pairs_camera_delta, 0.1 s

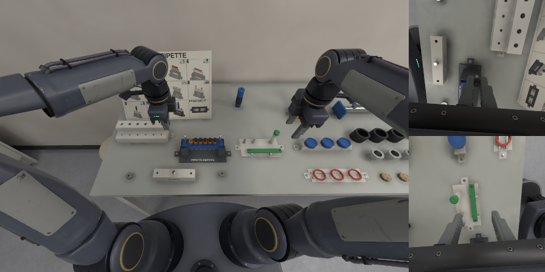R 294 -26 539, 0 56 83, 1 83 -56, 50. L -131 -41 567, 0 57 82, -1 -82 57, 10. Base. Head -6 55. Camera 1406, 0 -57 -82

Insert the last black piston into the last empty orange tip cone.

R: position x=+0 y=+0 z=+0 | L: position x=+50 y=+4 z=-17 rotation rx=-0.1 ry=+0.2 rz=-0.1 grip=-10 | base forward=+0 left=+0 turn_left=+0.0 | head pan=+0.1 tilt=+0.0
